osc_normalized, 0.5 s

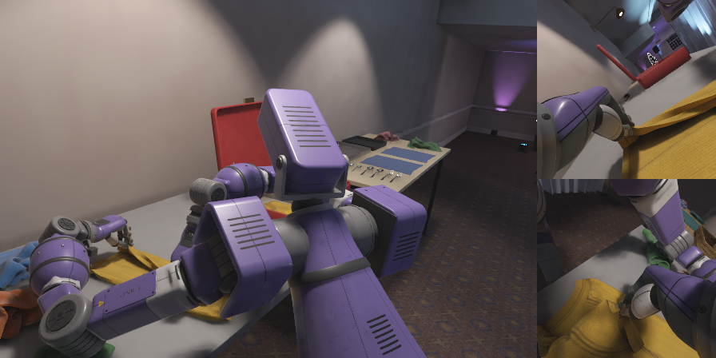R 301 181 60, 10 -17 -98, -52 83 -20, 0, tips 14 41 125, 21 49 125, 3 50 126, -13 47 122. L 584 277 46, 29 -47 -83, -44 71 -55, 0, tips 15 -41 125, 22 -52 126, 5 -51 125, -13 -48 121. Base. Camera -446 494 604, 79 -53 -31, -53 -84 9

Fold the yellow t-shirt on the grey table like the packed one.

[-0.017, 0.033, -0.038, -0.006, -0.018, 0.001, 1.00, 0.000, 0.000, 0.000, 0.000, 0.000, 0.000, 0.000, 0.000, 0.000, 0.000, 0.000, 0.000, -0.004, 0.009, -0.014, -0.029, -0.018, 0.002, 1.00, 0.000, 0.000, 0.000, 0.000, 0.000, 0.000, 0.000, 0.000, 0.000, 0.000, 0.000, 0.000, 0.000, 0.000, 0.000]
